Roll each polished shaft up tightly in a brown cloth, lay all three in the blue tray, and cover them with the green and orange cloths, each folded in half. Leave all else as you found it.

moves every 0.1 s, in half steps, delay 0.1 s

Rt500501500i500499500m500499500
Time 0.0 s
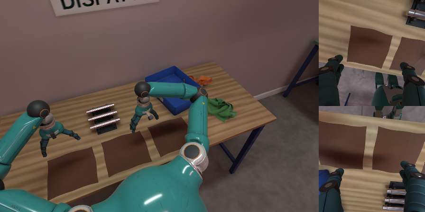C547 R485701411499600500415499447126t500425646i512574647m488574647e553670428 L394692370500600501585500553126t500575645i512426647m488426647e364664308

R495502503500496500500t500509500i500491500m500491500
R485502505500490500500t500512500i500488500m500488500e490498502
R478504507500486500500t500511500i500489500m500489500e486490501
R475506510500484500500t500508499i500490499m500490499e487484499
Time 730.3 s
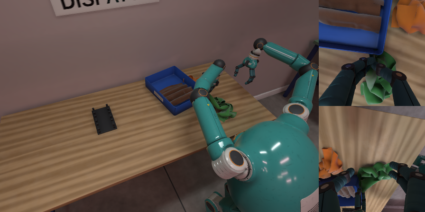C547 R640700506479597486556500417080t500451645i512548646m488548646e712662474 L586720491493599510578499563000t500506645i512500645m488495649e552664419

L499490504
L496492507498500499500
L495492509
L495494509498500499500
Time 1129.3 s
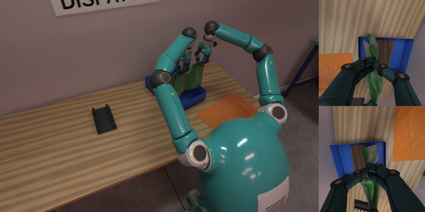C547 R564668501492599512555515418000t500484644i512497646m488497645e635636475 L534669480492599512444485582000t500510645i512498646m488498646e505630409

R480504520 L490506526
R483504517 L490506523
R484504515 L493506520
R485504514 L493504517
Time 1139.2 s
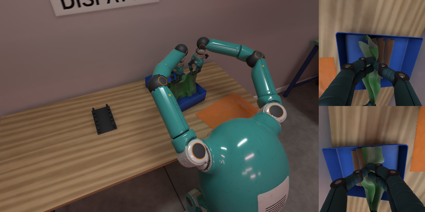C547 R560696515490598514555517419000t500484644i512497646m488497645e635650482 L527697493491599514444483581000t500510645i512498646m488498646e502643416

R491508513502500501500 L491508513503500503500
R492508515502500501500 L492508512
R494506510502500501500 L492506509
R495504509502500501500 L492504509502500501500
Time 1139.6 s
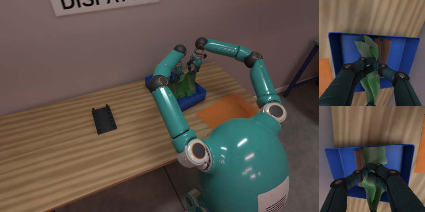C547 R558698519489598516555519419000t500484644i512497646m488497645e633651482 L525699496489598516445481581000t500510645i512498646m488498646e503644417

R495504509502500501500 L493504508
R493504508502500501500 L496504507
R496502505 L498502506
L497500503503500500500
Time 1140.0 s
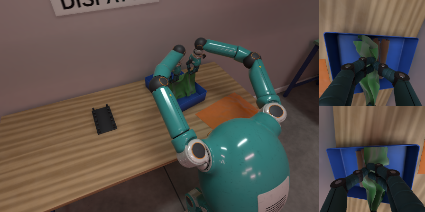C547 R556699520488598517555521419000t500484644i512497646m488497645e631652482 L524700498488598516445480581000t500510645i512498646m488498646e503645418

R502500501
L500500500500500500500
hold
hold
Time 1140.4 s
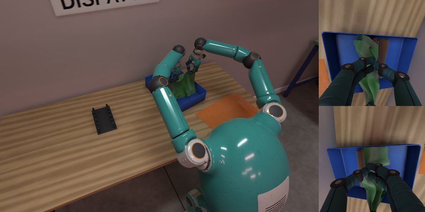C547 R556699520488598517555521419000t500484644i512497646m488497645e632652482 L524700498488598517445479581000t500510645i512498646m488498646e503645418

hold
hold
R497502503 L497502503
R495506506502500501500 L496504505502500501500
R493508508 L493508508
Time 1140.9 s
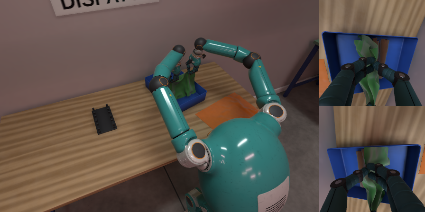C547 R556699521488598517555521419000t500484644i512497646m488497645e631652482 L523700498488598517445479581000t500510645i512498646m488498646e503646418

R495508509502500501500e497496497 L492510509502500501500
R494510510503500503500e498498499 L492510509502500501500
R492510512 L491510508503500503500
R492512512503500500500 L489512509
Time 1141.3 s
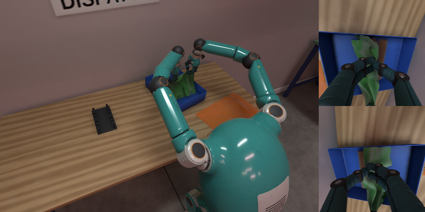C547 R555701523487597519555523419000t500484644i512497646m488497645e630653482 L522702500487597518445478580000t500510645i512498646m488498646e503647419

R491512513504500501500 L488514514504500501500
R490516515503500503500 L488516514504500501500
R491516516503500503500 L487516512503500503500
R491516516503500503500 L485516514503500503500
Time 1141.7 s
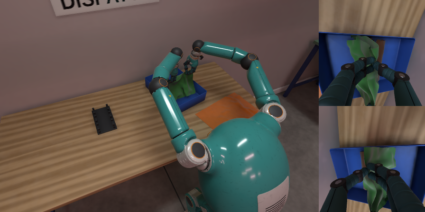C547 R553704526486597521554525420000t500484644i512497646m488497645e628655483 L519705503486597521445475580000t500510645i512498646m488498646e503649420

R491518516503500503500 L485518514503500503500
R488520516503500503500 L485520514503500503500
R488520516504500501500 L485520514503500503500
R490518518504500501500 L484520515504500501500
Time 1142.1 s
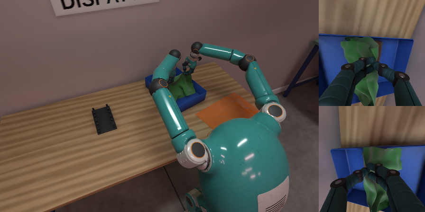C547 R550708530484596523554528420000t500484644i512497646m488497645e626658483 L516709506484596523446472579000t500510645i512498646m488498646e503652421

R490520518503500503500 L482520514504500501500
R488520519505500504500 L482520514503500503500
R490522518 L484520515503500503500
R490520518503500503500 L484522515503500503500
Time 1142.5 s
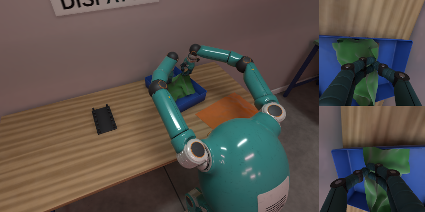C547 R548713534483595526553531421000t500484644i512497646m488497645e624661484 L512713509483595525446469579000t500510645i512498646m488498646e502655422

R488520516503498503500 L485520514505500504500
R488520516506500502500 L487520515
R490520518506500502500 L487520515504500501500
R490520518503500503500 L487520515504500501500
